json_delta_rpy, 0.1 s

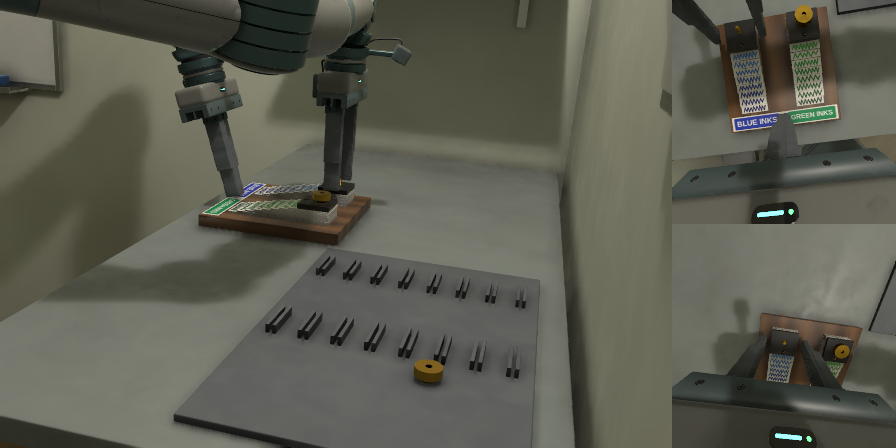R 687 -52 60, 0 0 -100, -57 -82 0, 64. L 530 -6 35, 24 -17 -96, -57 -82 0, 0. Base. Camera 292 -1109 338, 33 89 -30, 94 -33 6

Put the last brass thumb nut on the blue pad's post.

{"right": {"position": {"x": -1.6, "y": -7.7, "z": 16.7}, "rotation": {"roll": 0.0, "pitch": 0.1, "yaw": 0.3}}}
